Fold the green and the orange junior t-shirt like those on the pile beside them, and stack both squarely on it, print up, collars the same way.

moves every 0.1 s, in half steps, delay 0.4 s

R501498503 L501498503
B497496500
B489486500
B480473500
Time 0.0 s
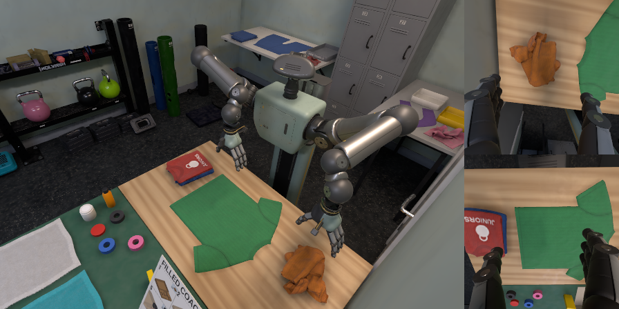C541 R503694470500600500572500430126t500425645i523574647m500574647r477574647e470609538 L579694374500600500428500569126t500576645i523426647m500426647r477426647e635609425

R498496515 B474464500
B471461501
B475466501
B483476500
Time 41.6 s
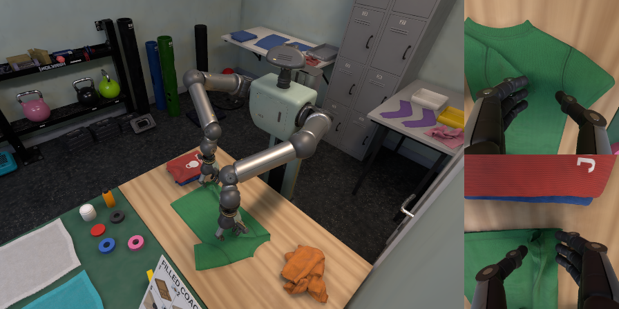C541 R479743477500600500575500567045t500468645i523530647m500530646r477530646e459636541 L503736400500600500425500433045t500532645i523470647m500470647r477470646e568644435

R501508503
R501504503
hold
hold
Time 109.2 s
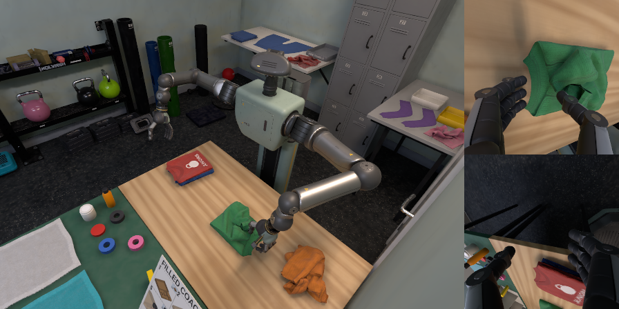C541 R403728548486591462570537561089t500446645i523552647m500552647r477553647e447677638 L534740396477595522435468569049t500534645i523467647m500467647r477467647e618655408

L505468491494500494500e487470502
L501464498496500495500
L500462500
L500464500498500499500
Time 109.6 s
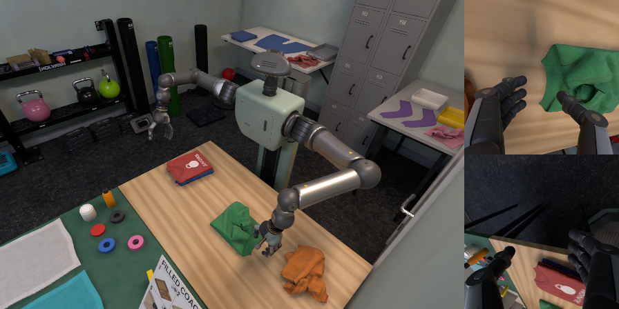C541 R403728548486591462570537561089t500446645i523552647m500552647r477553647e447677638 L538737391485598515433479571049t500534645i523467647m500467647r477467647e617652408

L500472500498500499500
L500480500
hold
hold
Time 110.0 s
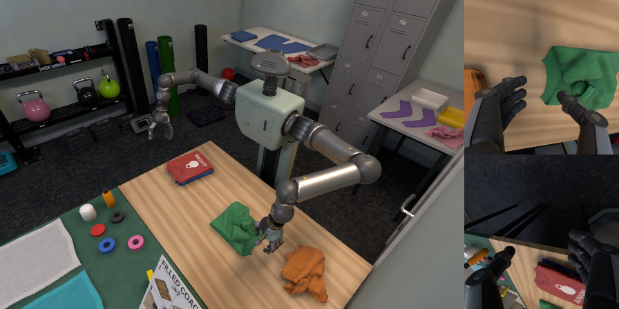C541 R403728548486591462570537561089t500446645i523552647m500552647r477553647e447677638 L538729390487598512432482571049t500534645i523467647m500467647r477467647e616648409

hold
hold
hold
hold
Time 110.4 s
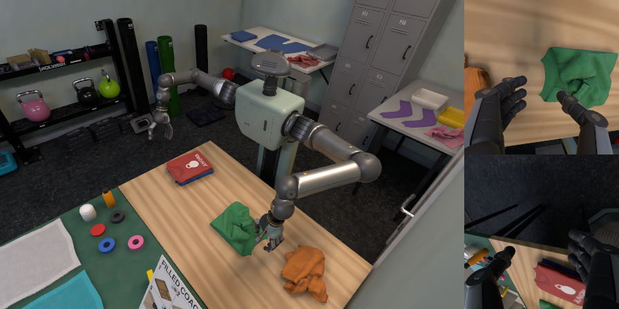C541 R403728548486591462570537561089t500446645i523552647m500552647r477553647e447677638 L538727390487598512432482571049t500534645i523467647m500467647r477467647e615647409

L503500502
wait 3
R511496490501504498500t500504500i500498500m500498500r500498500 L496496502498500499500t500497500i500504500m500503500r500503500
R522492476501508498500t500507500i500495500m500494500r500495500 L490494505t500495500i500505500m500505500r500505500
R530490462502510497500t500510500i500491500m500491500r500491500e474468481 L482492510498500496500t500497500i500502500m500501500r500501500
R539488451503514495500t500510500i500489500m500489500r500489500 L477490511t500493498i500504499m500503499r500503499
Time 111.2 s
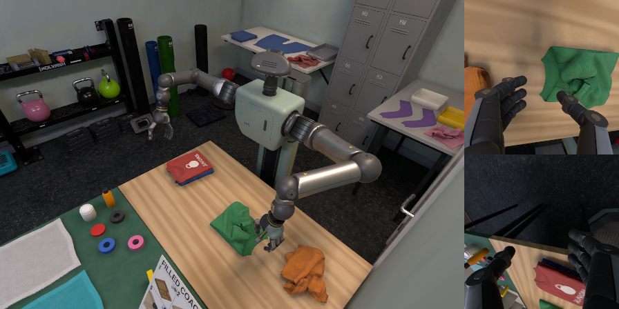C541 R403728548486591462570537561089t500446645i523552647m500552647r477553647e447677638 L538727390487598512432482571049t500534645i523467647m500467647r477467647e615647409

R544490447503514495500i500489500m500489500r500489500 L474488512498500496500t500498500i500501500m500502500r500502500
R544488447503514495500t500505500i500489500m500488500r500489500 L475490513498500496500t500496499i500503499r500502500
R546488448504516493500t500505500i500489500m500488500r500489500 L476490516498500496500t500501500i500499500
R547490451504516493500t500506500i500494500m500495500r500490500 L476492516498498496500i500499500
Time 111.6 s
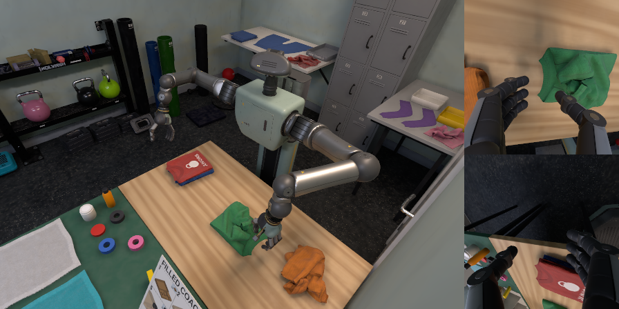C541 R407726542485592464574535557075t500453645i523546647m500546647r477546647e442671633 L535726391489599511432485572043t500531645i523471647m500470647r477470647e611644408

R547490451503514495500t500509500i500495500m500495500r500495500 L477494514i500499500
R545490450503514495500t500510500i500495500m500496500r500496500 L475494513498500496500e467482501
R545492450503516495500t500503499i500496499r500497499e462458427 L476494516498500496500e462472505
R548492449504516493500t500501500i500498500m500499500r500498500e469446424 L476492516498500496500e464470506
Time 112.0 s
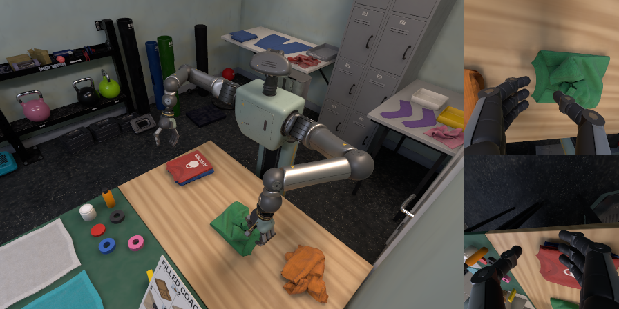C541 R417724530485594469582530549055t500459645i523533647m500532647r477533647e433664622 L529724394492599509431488572039t500528644i523472646m500472647r477472646e605642408

R549492451504516493500t500503500i500499500m500499500e476438421 L476494516e465478504
R548494452503516495500t500504500i500498500m500498500r500499500e483436421 L477496514498498496500
R548494452503516495500t500508498i500496499m500496499r500496499e490432421 L477496514498498496500
R547496454503516495500t500501500i500500499m500500499r500500499e495440417 L478496517498500496500
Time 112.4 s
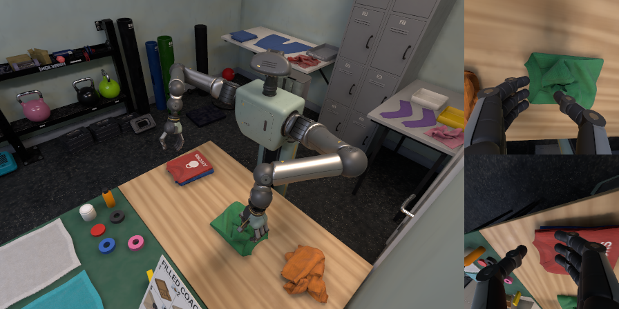C541 R426723519485595473588526540044t500467645i523528647m500528647r477528647e425655607 L524723397495600507430491571040t500529644i523472646m500472647r477472646e598637408

R546496456501516494500t500501500i500501500m500501500r500501500e498456423 L478496517
R549498455500518493500t500499500e500468425 L478496517498500496500
R551498456497520493500e502476424 L478498517
R551500456497520493500e503480427 L478498517498498496500
